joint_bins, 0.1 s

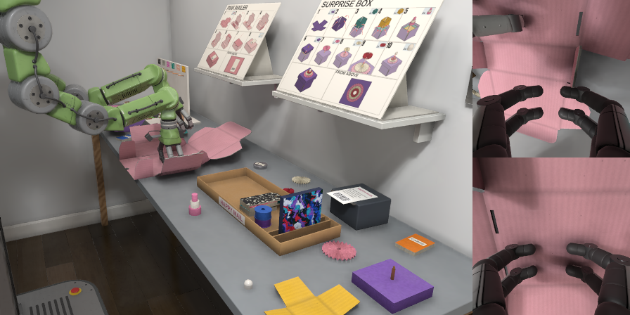R joints -17 1 44 53 138 122 67, 516 -60 0, 1 1 -100, 2 100 1, 42, tips 18 -29 130, 18 29 130, -18 29 131, -18 -29 130. L joints -9 6 39 64 43 -102 -49, 631 55 89, 39 -26 -88, 8 96 -25, 23, tips 18 19 131, 18 -19 130, -18 -19 130, -18 19 130. Torso joints 713. Base. Camera -4 -1423 533, 48 81 -33, 86 -50 1

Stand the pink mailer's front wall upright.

128 128 128 128 128 128 128 119 128 128 128 128 128 128 128 128 128 128 128 128 127 118 132 137 127 128 130 47 128 128 128 128 128 128 128 128 128 128 128 128 128 128 128 128
